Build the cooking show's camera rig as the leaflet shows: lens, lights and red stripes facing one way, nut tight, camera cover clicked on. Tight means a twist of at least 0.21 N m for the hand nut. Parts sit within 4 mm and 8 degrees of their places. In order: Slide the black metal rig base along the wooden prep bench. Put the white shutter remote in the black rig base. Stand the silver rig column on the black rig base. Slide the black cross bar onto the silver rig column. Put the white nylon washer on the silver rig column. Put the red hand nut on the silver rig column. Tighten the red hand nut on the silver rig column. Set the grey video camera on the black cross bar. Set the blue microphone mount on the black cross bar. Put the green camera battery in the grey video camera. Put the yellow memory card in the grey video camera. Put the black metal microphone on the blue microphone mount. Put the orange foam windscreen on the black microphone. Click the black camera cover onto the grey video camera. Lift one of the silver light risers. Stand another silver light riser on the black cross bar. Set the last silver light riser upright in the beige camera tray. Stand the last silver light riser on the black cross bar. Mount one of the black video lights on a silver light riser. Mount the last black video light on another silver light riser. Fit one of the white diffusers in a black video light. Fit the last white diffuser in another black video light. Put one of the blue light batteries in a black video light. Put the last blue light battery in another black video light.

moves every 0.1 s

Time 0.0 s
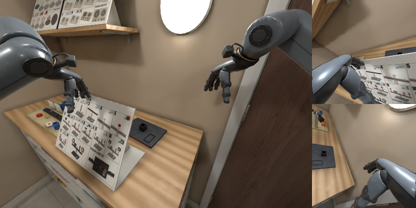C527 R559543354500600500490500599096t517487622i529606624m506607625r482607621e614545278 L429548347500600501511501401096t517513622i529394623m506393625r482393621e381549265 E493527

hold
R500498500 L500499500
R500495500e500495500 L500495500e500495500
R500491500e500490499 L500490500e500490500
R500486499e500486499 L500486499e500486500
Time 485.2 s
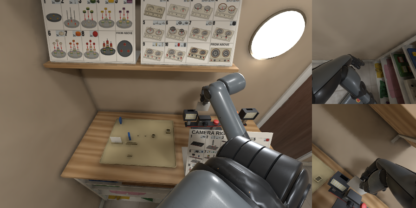C542 R570607370502600505501495600000t517541623i524555624m506554624r486543556e584613273 L409733217542560568581441502096t517513622i529394623m506393625r482393621e466622169 E460542

R553499495
R554499496500500499500
R554499498
R554498499500499499500
R554498500
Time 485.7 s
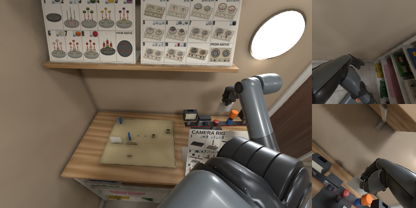C542 R600607368503600504499496600000t517541623i524555624m506554624r486543556e589610268 L409733217542560568581441502096t517513622i529394623m506393625r482393621e466622169 E460542

R554499501
R553499502500500499500
R553499502
R552499503499499499500
R550500503
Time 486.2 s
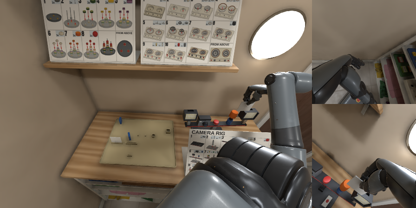C542 R629606369503600503498497600000t517541623i524555624m506554624r486543556e596602272 L409733217542560568581441502096t517513622i529394623m506393625r482393621e466622169 E460542

R542502503
R533503502
R522503501
R512504500
R505503501
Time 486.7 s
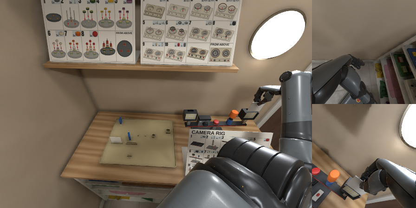C542 R643608370503600503498497600000t517541623i524555624m506554624r486543556e600596275 L409733217542560568581441503096t517513622i529394623m506393625r482393621e466622169 E460542

R502501501
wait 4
R500500500
hold
R500500500
hold
hold
R500502499501500501500
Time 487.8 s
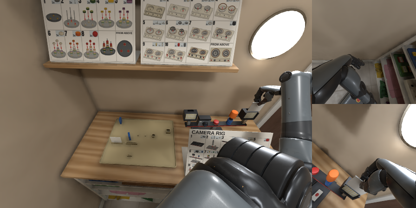C542 R643609370503600504498496600000t517541623i524555624m506554624r486543556e600596276 L409733217542560568581441503096t517513622i529394623m506393625r482393621e466622169 E460542

R499504498
R499505498
R500504499
R500503500
R500503500
